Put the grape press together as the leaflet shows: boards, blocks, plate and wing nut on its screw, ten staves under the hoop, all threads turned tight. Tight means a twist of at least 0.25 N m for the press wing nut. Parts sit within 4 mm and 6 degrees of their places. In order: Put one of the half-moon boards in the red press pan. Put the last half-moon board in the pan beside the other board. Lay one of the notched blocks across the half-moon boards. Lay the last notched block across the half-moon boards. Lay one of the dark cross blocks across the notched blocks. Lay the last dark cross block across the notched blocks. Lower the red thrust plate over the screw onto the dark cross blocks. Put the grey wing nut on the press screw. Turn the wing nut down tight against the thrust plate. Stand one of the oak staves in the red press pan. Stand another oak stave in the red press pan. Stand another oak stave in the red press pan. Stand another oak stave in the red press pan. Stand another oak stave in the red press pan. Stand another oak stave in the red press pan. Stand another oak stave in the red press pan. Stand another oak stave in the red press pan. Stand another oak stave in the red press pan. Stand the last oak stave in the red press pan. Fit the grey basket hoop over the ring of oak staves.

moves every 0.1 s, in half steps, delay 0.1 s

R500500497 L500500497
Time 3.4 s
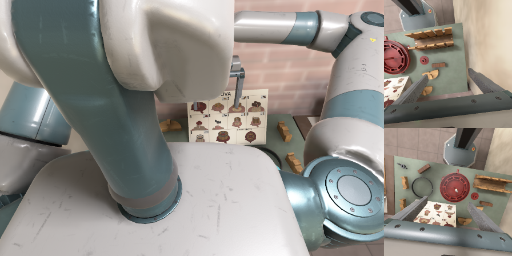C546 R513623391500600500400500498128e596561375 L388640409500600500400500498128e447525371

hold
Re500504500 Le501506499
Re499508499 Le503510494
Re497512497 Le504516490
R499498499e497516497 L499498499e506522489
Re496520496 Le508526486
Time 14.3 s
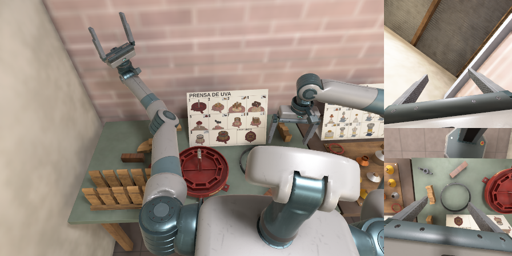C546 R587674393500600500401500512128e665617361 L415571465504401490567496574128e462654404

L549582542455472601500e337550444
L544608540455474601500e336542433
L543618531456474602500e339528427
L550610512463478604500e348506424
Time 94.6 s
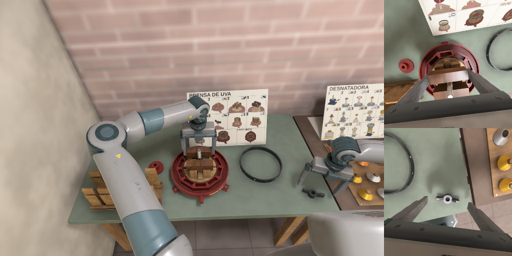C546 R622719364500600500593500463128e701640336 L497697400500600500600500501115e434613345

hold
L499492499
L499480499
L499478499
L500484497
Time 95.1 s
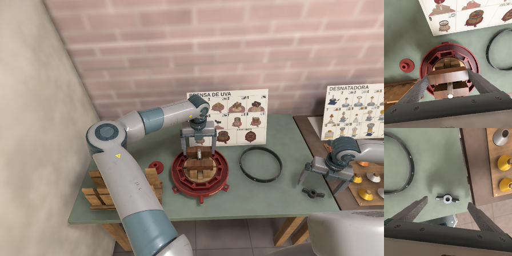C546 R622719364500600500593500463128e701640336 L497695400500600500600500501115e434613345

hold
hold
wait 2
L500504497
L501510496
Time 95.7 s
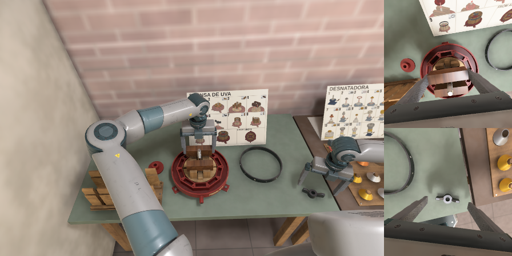C546 R622719364500600500593500463128e701640336 L497694399500600500600500501115e434612345

L501514496500498500500
L501516496
L500514497
L500514497
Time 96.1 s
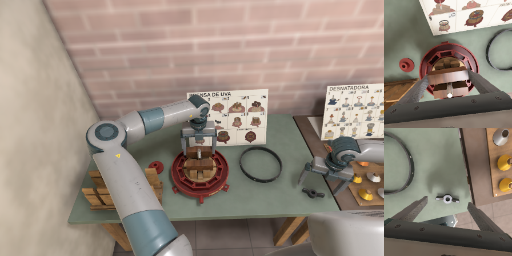C546 R622719364500600500593500463128e701640336 L497696399499600499600501501115e434613345

L499514499
L499516499
L499516499
L500516500
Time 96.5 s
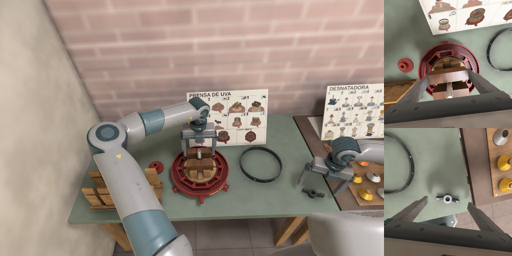C546 R622719364500600500593500463128e701640336 L497699399500600499600500501115e434614346

L500512500
hold
L500504497
L500500497
hold
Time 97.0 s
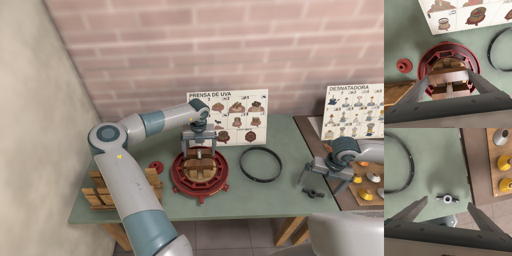C546 R622719364500600500593500463128e701640336 L497700399500600500600500501115e434615346

hold
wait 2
L499500499
L499500499500500500513
hold
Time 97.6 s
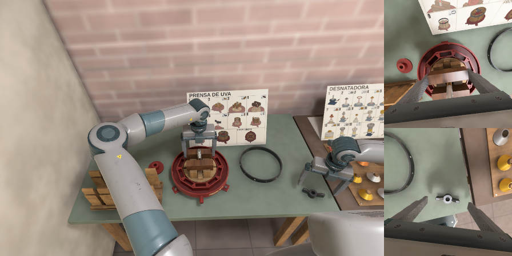C546 R622719364500600500593500463128e701640336 L497700399500600500600500501115e434615346

hold
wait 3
L500492497
L500480497
L499460499
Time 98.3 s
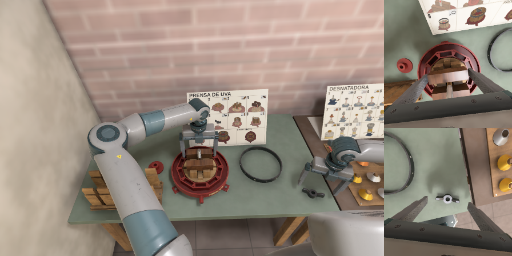C546 R622719364500600500593500463128e701640336 L497698399500600499600500502128e434614346

L497438500
L485424507
L461424520
L430446538
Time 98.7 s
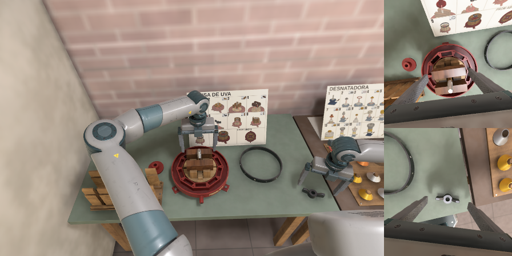C546 R622719364500600500593500463128e701640336 L495688400500600500600500501128e433609344

L399484555
L375522560
L359548553e457540478
L349560534503500500500e446538467
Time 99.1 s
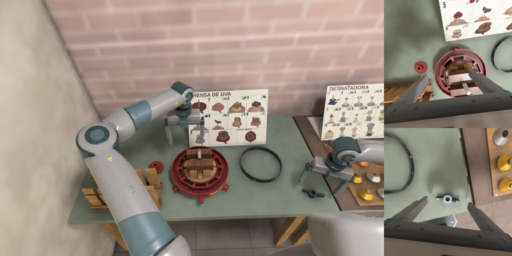C546 R622719364500600500593500463128e701640336 L480687408500600499600500501128e430611342

L345564508
L348570486
L358584471
L381602468
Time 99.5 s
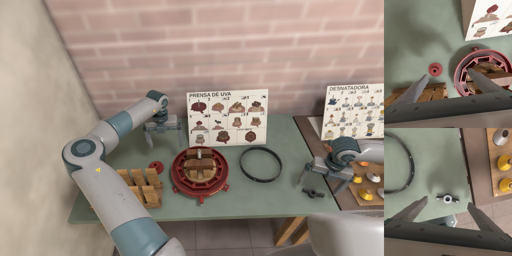C546 R622719364500600500593500463128e701640335 L456697410500600500600500501128e420617335

L412618473
L446616481
L472594489
L489564494
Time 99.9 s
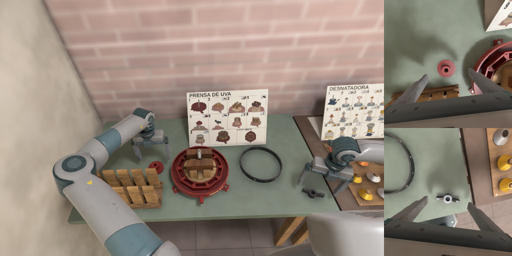C546 R622719364500600500593500463128e701640335 L442715406500600500600500501128e412627329

hold
L500514497
hold
hold
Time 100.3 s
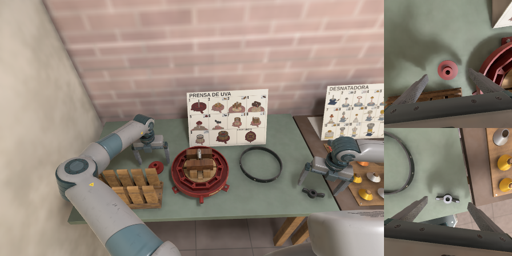C546 R622719364500600500593500463128e701640336 L441721406500600500600500501128e412631329

hold
L499512499500500500460
L499524499500500500460
L499540499500502500460
L500548497500502500472
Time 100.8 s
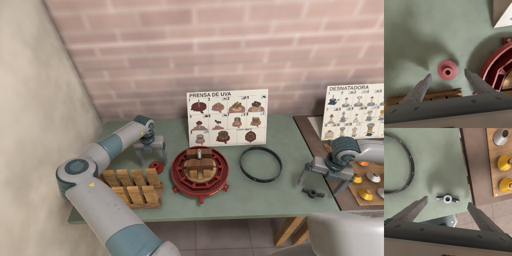C546 R622719364500600500593500463128e701640336 L441722406500600500600500501089e412632329

L500546497e509514511
L500538497e507512510
L499526499
hold
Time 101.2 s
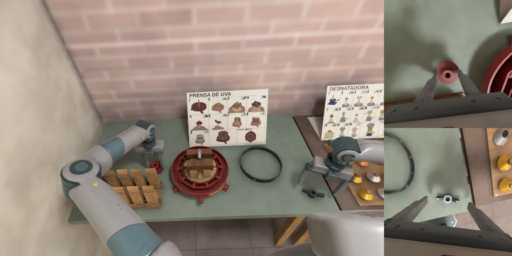C546 R622719364500600500593500463128e701640336 L441730406500600500600500501061e413635330

hold
hold
hold
L500500497500500500460
L500500497500500500460
